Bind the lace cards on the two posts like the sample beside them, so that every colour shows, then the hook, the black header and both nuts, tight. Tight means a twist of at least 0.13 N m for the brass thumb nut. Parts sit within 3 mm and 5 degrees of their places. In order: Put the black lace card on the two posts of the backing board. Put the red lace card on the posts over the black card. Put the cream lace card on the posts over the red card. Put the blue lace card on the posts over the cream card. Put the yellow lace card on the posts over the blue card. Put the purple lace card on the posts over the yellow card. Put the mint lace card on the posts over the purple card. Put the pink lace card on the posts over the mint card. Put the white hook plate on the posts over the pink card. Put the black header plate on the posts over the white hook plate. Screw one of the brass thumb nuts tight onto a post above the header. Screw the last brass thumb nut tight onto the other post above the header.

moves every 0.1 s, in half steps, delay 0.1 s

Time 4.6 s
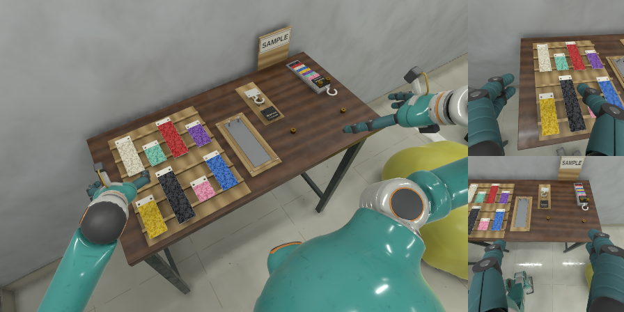C556 R578620367467573560586496552126t500425646i512574647m488574647e657623338 L426651346475565572594500533100t500559645i512442647m488442647e412652248

B556473463
B551475466
B546478470
B540481474
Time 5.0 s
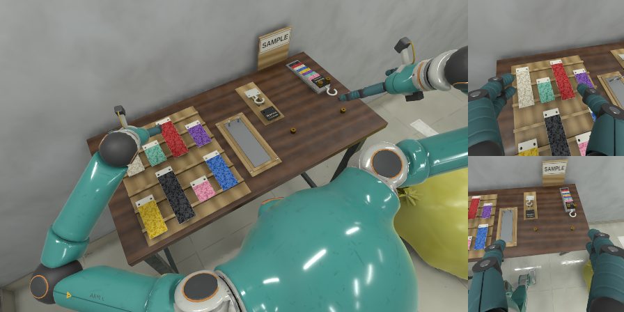C556 R582620388473573563590496543126t500425646i512574647m488574647e657623351 L429651383482565574597500523100t500559645i512442647m488442647e404652287

B532485478
B524488484
B516492490
B507497495
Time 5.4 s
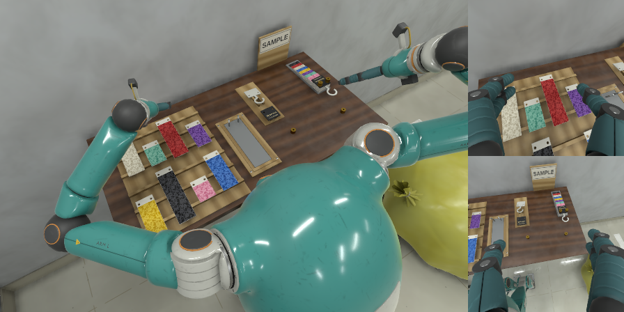C556 R585620399477573564593496538126t500425646i512574647m488574647e658623357 L432651402486565575598500518100t500559645i512442647m488442647e402652306

hold
hold
hold
hold
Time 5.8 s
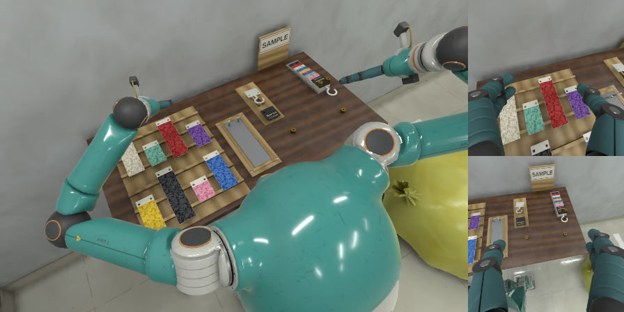C556 R585620398477573565593496537126t500425646i512574647m488574647e658623357 L432651401486564575598500518100t500559645i512442647m488442647e402652307

hold
hold
hold
L504506488492498497500t500493500i500506500m500506500
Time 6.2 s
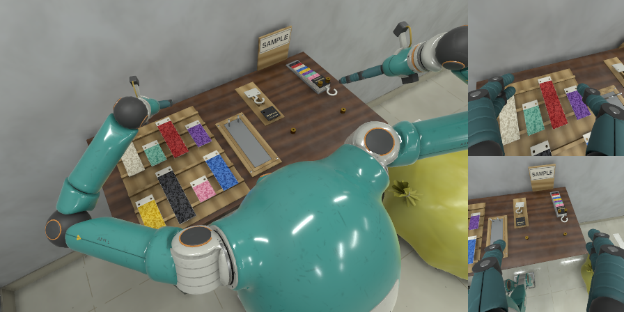C556 R585620398477573565593496537126t500425646i512574647m488574647e658623357 L432651401486564575598500518100t500559645i512442647m488442647e402652307

L508514476483496493500t500488500i500512500m500512500
L510522460474492488500t500489500i500512500m500512500
L513530445466490485500t500493500i500512500m500512500
L518538429465490484500t500496500i500505500m500505500e495478484
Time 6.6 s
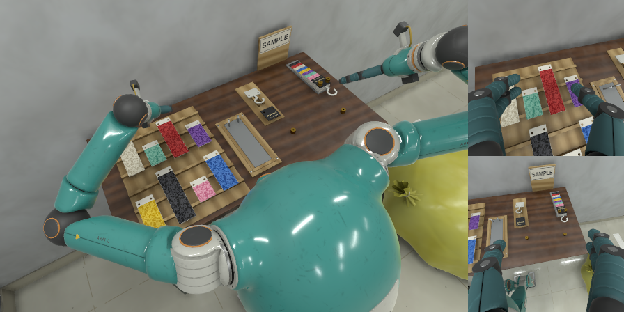C556 R585620398477573565593496537126t500425646i512574647m488574647e658623357 L434656393488578562597496524076t500548645i512455647m488455647e402650307

L521546418463488486500t500496500i500505500m500505500e489468467
L521548414463486486500t500498500i500501500m500501500e490458460
L523550415463486486500t500497500i500507499m500507499e493466465
L521550418462488487500i500502500m500502500e495470466
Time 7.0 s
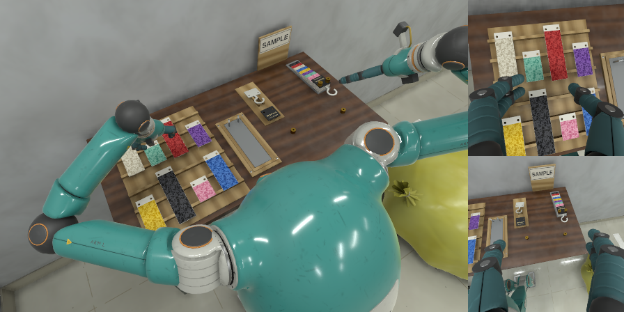C556 R585620398477573565593496537126t500425646i512574647m488574647e658623357 L439667374492592538594494534068t500545645i512459646m488459646e400643299

L519556424461488489500t500492500i500506500m500506500e497484478
L514560443463486490500t500498500i500499500m500499500e500498497
L509562467463486490500t500499500e501502516
L504550488470488493500e502502524
